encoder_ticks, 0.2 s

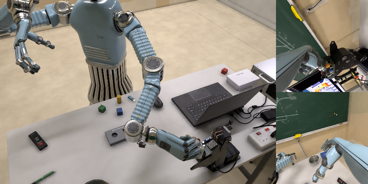R joints 76 59 -26 122 -105 73 -90, 511 12 454, -17 71 -68, 98 17 -7, 108, tips 16 23 126, 25 155 127, 7 155 127, -11 156 122, -28 156 103. L joints 65 57 -64 48 4 -99 23, 535 635 225, -82 56 -14, -57 -83 -1, 0, tips 18 -78 127, 18 -93 127, 7 -74 70, -9 -65 57, -21 -58 55. Torso joints 327. Camera 1077 596 940, -69 -25 -68, -34 94 0
2918,2723,1751,3433,848,2873,1025,108,16,23,126,25,155,127,7,155,127,-11,156,122,-28,156,103,2791,2693,1317,2592,2099,925,2305,0,18,-78,127,18,-93,127,7,-74,70,-9,-65,57,-21,-58,55,327

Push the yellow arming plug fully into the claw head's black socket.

2917,2722,1750,3433,848,2873,1025,108,16,23,126,25,155,127,7,155,127,-11,156,122,-28,156,103,2789,2692,1317,2587,2099,929,2307,0,18,-87,124,20,-84,124,7,-72,69,-10,-65,57,-20,-58,56,327
